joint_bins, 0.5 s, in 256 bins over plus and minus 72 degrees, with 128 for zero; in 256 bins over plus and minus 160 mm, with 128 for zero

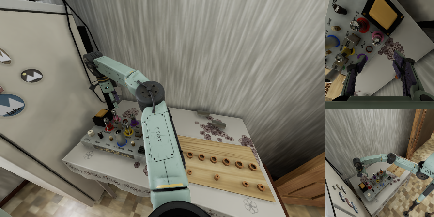R joints -25 110 -94 51 -78 104 -57, 653 488 188, 8 -9 -99, 74 67 0, 70. Torso joints 574. Base. Head 20 38. Camera 237 30 566, 74 27 -62, 34 -94 0

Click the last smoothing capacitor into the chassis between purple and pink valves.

136 130 124 133 118 123 89 149 128 128 128 128 128 128
